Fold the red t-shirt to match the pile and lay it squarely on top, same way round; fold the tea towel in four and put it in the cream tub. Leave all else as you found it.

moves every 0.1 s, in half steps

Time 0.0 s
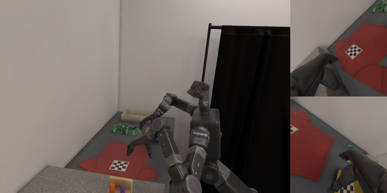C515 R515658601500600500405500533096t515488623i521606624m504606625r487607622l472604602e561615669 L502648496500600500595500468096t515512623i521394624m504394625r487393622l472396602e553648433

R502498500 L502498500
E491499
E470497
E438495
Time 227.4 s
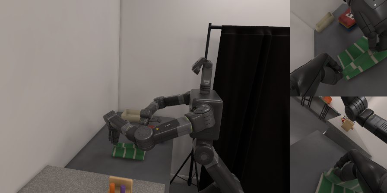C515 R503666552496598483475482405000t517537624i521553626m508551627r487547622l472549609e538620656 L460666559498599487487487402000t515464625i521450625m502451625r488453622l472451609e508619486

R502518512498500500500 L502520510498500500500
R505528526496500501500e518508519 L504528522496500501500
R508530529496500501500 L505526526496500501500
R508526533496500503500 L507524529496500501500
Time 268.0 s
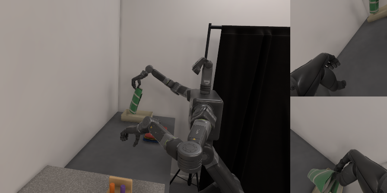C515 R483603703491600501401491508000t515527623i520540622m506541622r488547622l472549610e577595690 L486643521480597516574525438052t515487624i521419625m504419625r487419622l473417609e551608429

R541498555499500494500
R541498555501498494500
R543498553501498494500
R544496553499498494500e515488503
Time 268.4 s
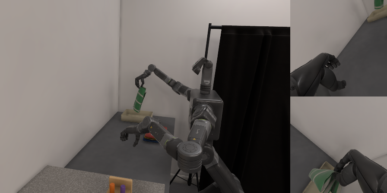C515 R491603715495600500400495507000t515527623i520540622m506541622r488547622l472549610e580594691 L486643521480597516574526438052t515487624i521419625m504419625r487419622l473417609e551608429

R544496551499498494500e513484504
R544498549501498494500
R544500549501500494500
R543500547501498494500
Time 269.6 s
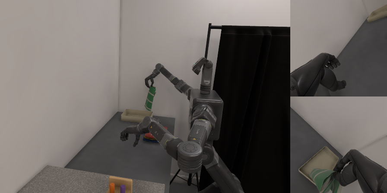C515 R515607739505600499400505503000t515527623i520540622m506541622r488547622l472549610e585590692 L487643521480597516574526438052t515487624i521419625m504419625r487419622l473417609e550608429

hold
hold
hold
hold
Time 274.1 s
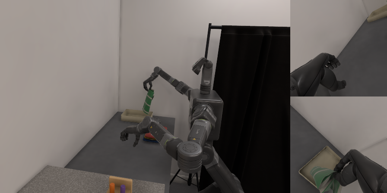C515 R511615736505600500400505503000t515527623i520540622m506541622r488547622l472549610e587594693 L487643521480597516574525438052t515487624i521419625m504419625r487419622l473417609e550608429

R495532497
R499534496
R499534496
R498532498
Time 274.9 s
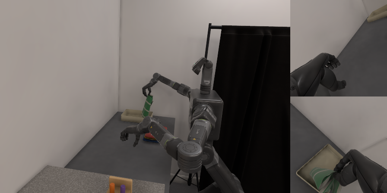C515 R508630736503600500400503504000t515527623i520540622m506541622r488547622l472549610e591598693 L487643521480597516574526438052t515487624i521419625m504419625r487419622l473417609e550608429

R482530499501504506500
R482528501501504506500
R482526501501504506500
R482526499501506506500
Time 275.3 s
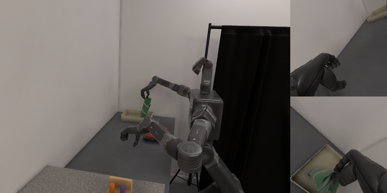C515 R504636736499600500400499507000t515527623i520540622m506541622r488547622l472549610e591600693 L487643521480597516574525438052t515487624i521419625m504419625r487419622l473417609e550608429

R482526499501506506500
R480526500501506506500
R480526502501506506500e496504499
R480526502501506508500
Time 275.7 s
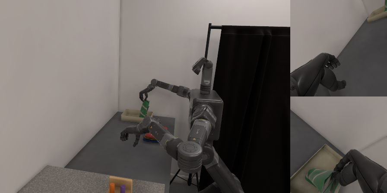C515 R500642737495600501401495512000t515527623i520540622m506541622r488547622l472549610e590602693 L487643521480597516574526438052t515487624i521419625m504419625r487419622l473417609e550608429

R478524502501508508500
R478526500501508508500
R478526500501506506500
R480524502501506506500
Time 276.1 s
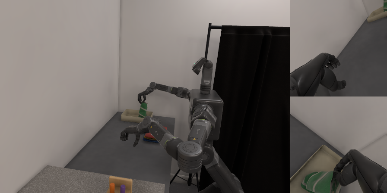C515 R495648737490599501402490516000t515527623i520540622m506541622r488547622l472549610e589605692 L487643521480597516574525438052t515487624i521419625m504419625r487419622l473417609e550608429

R480524502501506506500
R480526502501506508500
R478526502503508507500
R480526500503508506500
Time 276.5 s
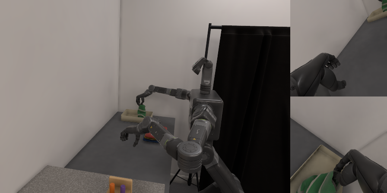C515 R491653738485599503403485521000t515527623i520540622m506541622r488547622l472549610e587608691 L487643521480597516574525438052t515487624i521419625m504419625r487419622l473417609e550608429

R479526498503508506500
R480526500503508507500
R480526502503506507500
R480526502501506506500
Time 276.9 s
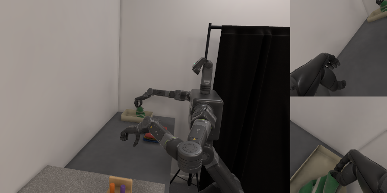C515 R486660738481598506405480526000t515527623i520540622m506541622r488547622l472549610e584611690 L487643521480597516574526438052t515487624i521419625m504419625r487419622l473417609e550608429

R480524502501508506500
R480526500503508507500
R480526502503508507500
R480526502503508506500
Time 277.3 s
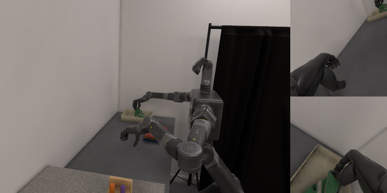C515 R482666739476597508408475531000t515527623i520540622m506541622r488547622l472549610e581615688 L487643521480597516574526438052t515487624i521419625m504419625r487419622l473417609e550608429

R480524502503508506500
R482522499501506506500
R486518501501504506500
R488514500501504504500
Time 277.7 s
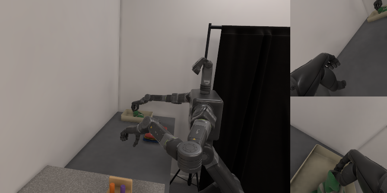C515 R478671740473596510410472534000t515527623i520540622m506541622r488547622l472549610e577618686 L486643521480597516574525438052t515487624i521419625m504419625r487419622l473417609e550608429

R492510500
R496504499502502502500
hold
hold
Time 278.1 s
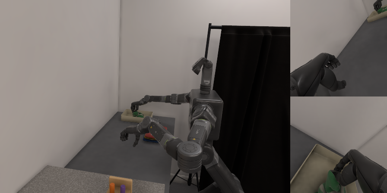C515 R477672740473596511411471535000t515527623i520540622m506541622r488547622l472549610e576619685 L486643521480597516574525438052t515487624i521419625m504419625r487419622l473417609e550608429

hold
hold
R502488498
R502476498
R502464500500502500500
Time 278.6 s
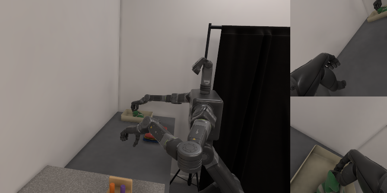C515 R477669740473596511411471535000t515527623i520540622m506541622r488547622l472549610e577618686 L486643521480597516574525438052t515487624i521419625m504419625r487419622l473417609e550608429

R502456498
R504452497500502500500
R502452498500502500500
R502452498500504500500
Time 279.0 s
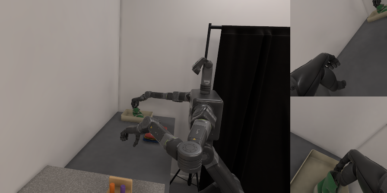C515 R478660740473596511412471537000t515527623i520540622m506541622r488547622l472549610e580614688 L486643521480597516574525438052t515487624i521419625m504419625r487419622l473417609e550608429

R500452498e508474509
R500452498500502500500
R500452500500502500500
R498452498500504500500
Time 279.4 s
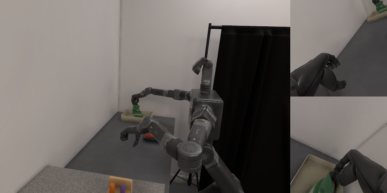C515 R478651740473596512413471539000t515527623i520540622m506541622r488547622l472549610e581609690 L486643521480597516574525438052t515487624i521419625m504419625r487419622l473417609e551607429

R496452499500506500500
R494452499
R492452500500504500500
R490452500500504500500
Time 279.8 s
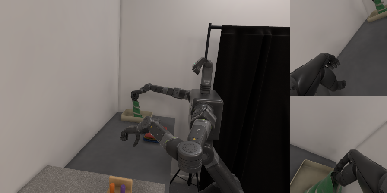C515 R476642740474596512414471541000t515527623i520540622m506541622r488547622l472549610e580606690 L486643521480597516574525438052t515487624i521419625m504419625r487419622l473417609e551608429

R489454498500504500500
R489454498500504500500
R489454498500504500500
R487454498500504502500
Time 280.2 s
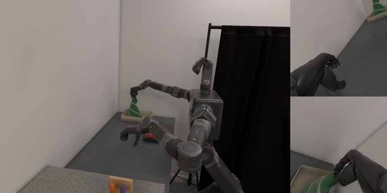C515 R474632740474596513415471544000t515527623i520540622m506541622r488547622l472549610e577604689 L486643521480597516574525438052t515487624i521419625m504419625r487419622l473417609e551608429

R486456499502504502500
R484456499502504502500
R482456499
R484462499500502502500
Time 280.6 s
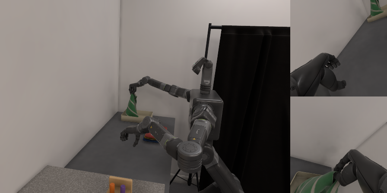C515 R471625740473595514416470546000t515527623i520540622m506541622r488547622l472549610e572601688 L486643521480597516574525438052t515487624i521419625m504419625r487419622l473417609e551608429

R486468499
R487474498502502500500
R491480498502502500500
R497488496
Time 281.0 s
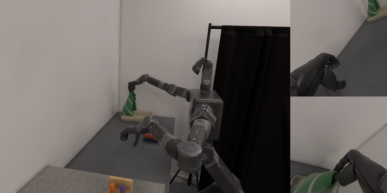C515 R468620740473595515417469547000t515527623i520540622m506541622r488547622l472549610e568599687 L486643521480597516574525438052t515487624i521419625m504419625r487419622l473417609e551608429

hold
hold
hold
hold
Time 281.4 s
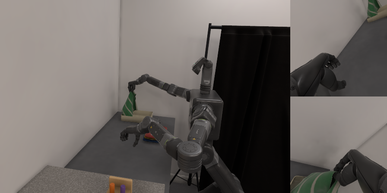C515 R468619740473595515417469547000t515527623i520540622m506541622r488547622l472549610e568599687 L486643521480597516574525438052t515487624i521419625m504419625r487419622l473417609e551608429

hold
hold
hold
hold
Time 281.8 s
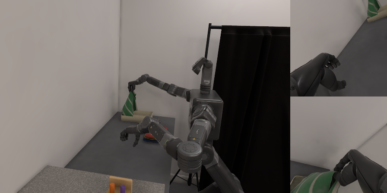C515 R468619740473595515417469547000t515527623i520540622m506541622r488547622l472549610e568599687 L486643521480597516574525438052t515487624i521419625m504419625r487419622l473417609e551608429

hold
hold
hold
hold
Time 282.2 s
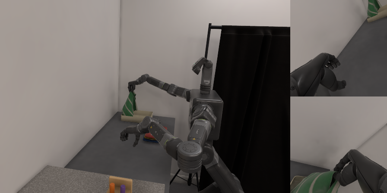C515 R468619740473595515417469547000t515527623i520540622m506541622r488547622l472549610e568599687 L486643521480597516574525438052t515487624i521419625m504419625r487419622l473417609e551608429

hold
hold
hold
hold
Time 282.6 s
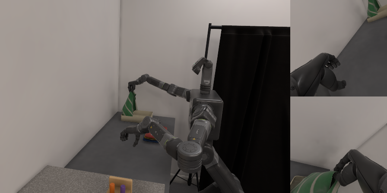C515 R468619740473595515417469547000t515527623i520540622m506541622r488547622l472549610e568599687 L486643521480597516574525438052t515487624i521419625m504419625r487419622l473417609e551608429

hold
hold
hold
hold
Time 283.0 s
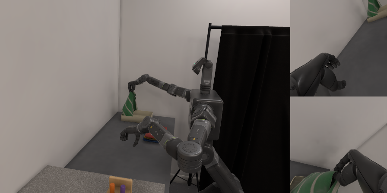C515 R468619740473595515417469547000t515527623i520540622m506541622r488547622l472549610e568599687 L486643521480597516574525438052t515487624i521419625m504419625r487419622l473417609e551608429

hold
hold
hold
hold
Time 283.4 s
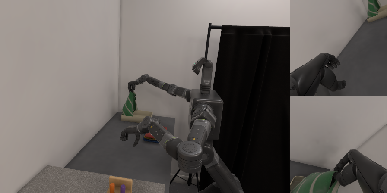C515 R468619740473595515417469547000t515527623i520540622m506541622r488547622l472549610e568599687 L486643521480597516574525438052t515487624i521419625m504419625r487419622l473417609e551608429

hold
hold
hold
R506480497
R513464495
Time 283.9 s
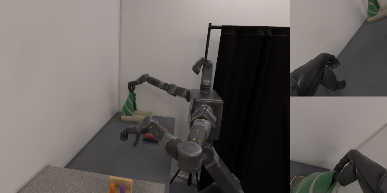C515 R468619740473595515417469547000t515527623i520540622m506541622r488547622l472549610e568599687 L486643521480597516574525438052t515487624i521419625m504419625r487419622l473417609e551608429

R521442490
R526432485
R525430483e522476508
R523438479e520474508
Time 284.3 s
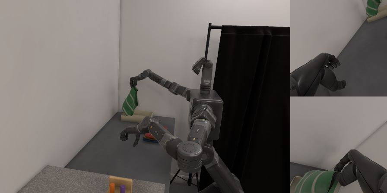C515 R472606738473595516417469547000t515527623i520540622m506541622r488547622l472549610e572595689 L486643521480597516574525438052t515487624i521419625m504419625r487419622l473417609e550608429

R520446474e519486505
R516450468500500502500e519494505
R514456455e522494506
R512458443500500502500
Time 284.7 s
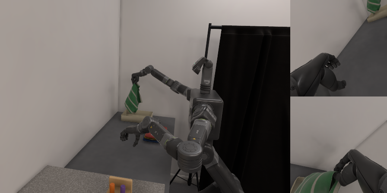C515 R476597733472595516417468547000t515527623i520540622m506541622r488547622l472549610e576592690 L486643521480597516574525438052t515487624i521419625m504419625r487419622l473417609e551607429

R507460429500500502500
R506466424500500502500
R500476423500500502500
R497486427500500502500
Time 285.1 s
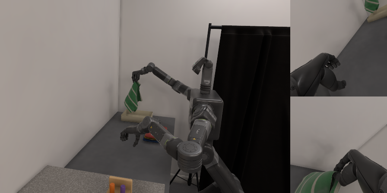C515 R477590719471594516418467547000t515527623i520540622m506541622r488547622l472549610e579592691 L486643521480597516574525438052t515487624i521419625m504419625r487419622l473417609e551607429

R495494432500500502500
R493498432
R491498432
R491498432502500502500
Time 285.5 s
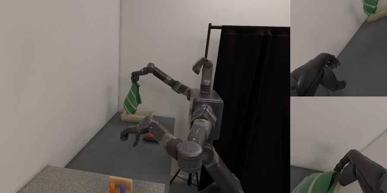C515 R476589703470594517419465547000t515527623i520540622m506541622r488547622l472549610e578593691 L486643521480597516574525438052t515487624i521419625m504419625r487419622l473417609e551607429

R491498430e487496496
R491498428e483494495
R491496428
R489500429
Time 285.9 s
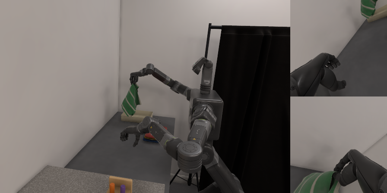C515 R474590688469593518419464546000t515527623i520540622m506541622r488547622l472549610e575592690 L486643521480597516574525438052t515487624i521419625m504419625r487419622l473417609e550608429

R489498429500500502500
R489498429
R491500428
R490500427500498502500
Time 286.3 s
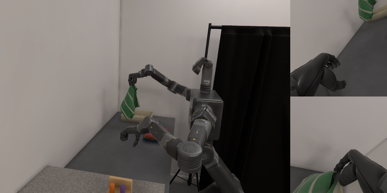C515 R472590675468593518419463546000t515527623i520540622m506541622r488547622l472549610e568593687 L486643521480597516574525438052t515487624i521419625m504419625r487419622l473417609e551607429

R491500428
R489500429e462490481
R489500429
R491498428500500502500
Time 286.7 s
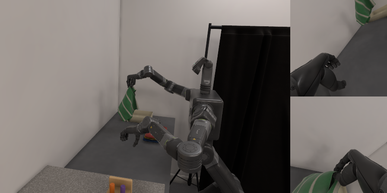C515 R470590658467593518419462546000t515527623i520540622m506541622r488547622l472549610e560591683 L486643521480597516574526438052t515487624i521419625m504419625r487419622l473417609e551607429

R491500428
R491500430
R491500430502500502500
R491500430
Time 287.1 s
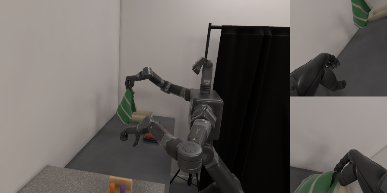C515 R468590644466592519420461545000t515527623i520540622m506541622r488547622l472549610e551591677 L486643521480597516575525438052t515487624i521419625m504419625r487419622l473417609e551607429

R491502430
R491504430e458492463
R491506432500500502500e460494463
R491506432e462494462
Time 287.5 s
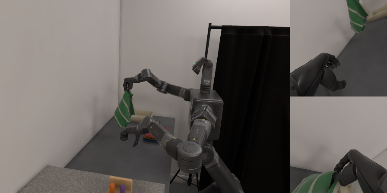C515 R466591629465592520420460545000t515527623i520540622m506541622r488547622l472549610e543590669 L486643521480597516574526438052t515487624i521419625m504419625r487419622l473417609e551607429

R493508432500500502500
R493508432
R491512432500500502500
R492512434
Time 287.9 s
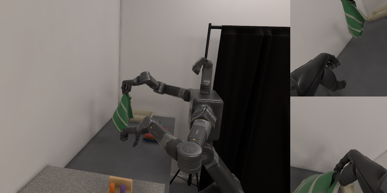C515 R464594615464591520421459545000t515527623i520540622m506541622r488547622l472549610e535590659 L486643521480597516574526438052t515487624i521419625m504419625r487419622l473417609e550608429

R492512434500500502500
R494512434
R493512432500500502500e469498445
R493514432e474494448
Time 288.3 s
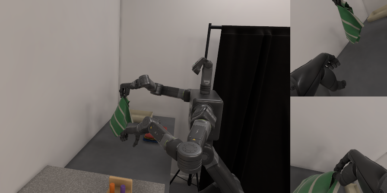C515 R463596602464591520421458545000t515527623i520540622m506541622r488547622l472549610e528590648 L486643521480597516575525438052t515487624i521419625m504419625r487419622l473417609e550608429

R492514434500500502500
R494514436500500502500
R495514442e480494449
R495510452500500502500e486480460
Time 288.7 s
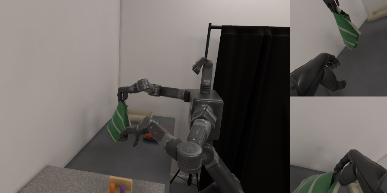C515 R461600587463590521422457545000t515527623i520540622m506541622r488547622l472549610e524590637 L486643521480597516575525438052t515487624i521419625m504419625r487419622l473417609e550608429

R497506464e493472475
R500504476e497478482
R502502487e498490490
Re499496496
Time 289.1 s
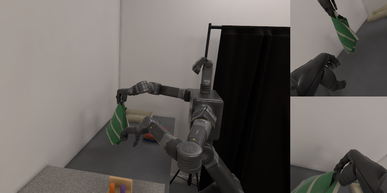C515 R460602581462590521422456545000t515527623i520540622m506541622r488547622l472549610e523586633 L486643521480597516574526438052t515487624i521419625m504419625r487419622l473417609e550607429

hold
hold
hold
hold
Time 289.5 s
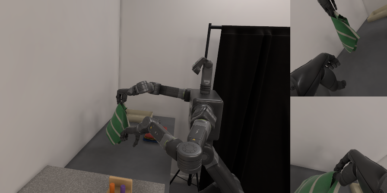C515 R460602581462590521422457545000t515527623i520540622m506541622r488547622l472549610e523585633 L486643521480597516574526438052t515487624i521419625m504419625r487419622l473417609e550608429

hold
R505498505
hold
R503498506
